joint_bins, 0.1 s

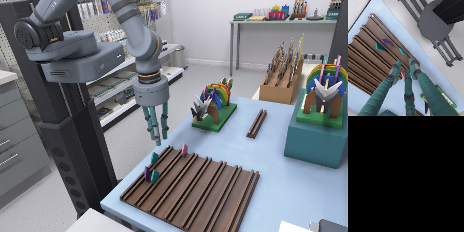R joints 90 -86 47 110 -6 27 -88, 418 -179 905, 0 1 -100, -97 23 0, 28. Torso joints 853. Base. Camera 696 -759 1342, -31 81 -49, 95 30 -9

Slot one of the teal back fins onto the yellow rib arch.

130 130 132 128 129 123 125 55 128 128 128 128
